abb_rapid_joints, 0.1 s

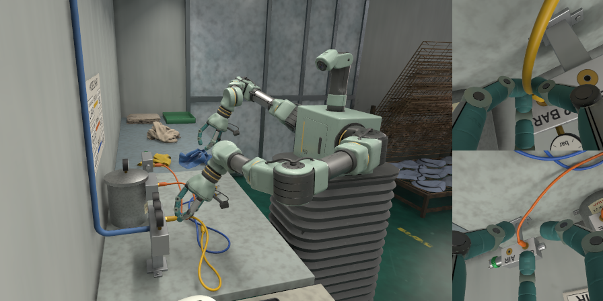R joints 129 62 -115 136 111 -97 72, 436 -301 234, 46 -10 -88, 78 53 34, 31, tips 0 -24 147, 20 11 146, -21 11 147. L joints 86 28 -91 105 -160 97 141, 608 99 124, 60 0 -80, 0 100 0, 0, tips 0 11 146, 6 -4 145, -2 -6 146. Torso joints 323. Base. Camera 729 981 608, -28 -92 -29, -96 28 3
T_ROB_R: MoveAbsJ [128.7,61.7,-115.2,135.6,110.9,-97.4,71.8], vmax, fine, tool0;
T_ROB_R: g_MoveTo 30.6;
T_ROB_R: Set_thumb [0.0,-23.5,146.7];
T_ROB_R: Set_index [20.1,11.3,146.5];
T_ROB_R: Set_middle [-20.5,11.3,146.8];
T_ROB_L: MoveAbsJ [85.9,28.4,-90.6,105.4,-160.0,97.1,141.3], vmax, fine, tool0;
T_ROB_L: g_MoveTo 0.3;
T_ROB_L: Set_thumb [0.0,10.6,145.8];
T_ROB_L: Set_index [6.0,-3.7,145.0];
T_ROB_L: Set_middle [-2.3,-6.3,145.9];
Set_torso [322.9];
Set_base [0.0,0.0,0.0];

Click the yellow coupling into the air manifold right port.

T_ROB_R: MoveAbsJ [128.3,61.5,-115.1,135.2,110.7,-97.2,71.4], vmax, fine, tool0;
T_ROB_R: g_MoveTo 31.1;
T_ROB_R: Set_thumb [0.0,-23.3,146.5];
T_ROB_R: Set_index [21.1,12.0,146.5];
T_ROB_R: Set_middle [-20.5,11.1,146.8];
T_ROB_L: MoveAbsJ [85.3,27.8,-90.2,102.0,-160.0,94.9,140.0], vmax, fine, tool0;
T_ROB_L: g_MoveTo 50.8;
T_ROB_L: Set_thumb [0.0,-24.2,119.2];
T_ROB_L: Set_index [-33.0,18.3,103.1];
T_ROB_L: Set_middle [33.0,19.3,102.4];
Set_base [-0.1,0.0,0.0];
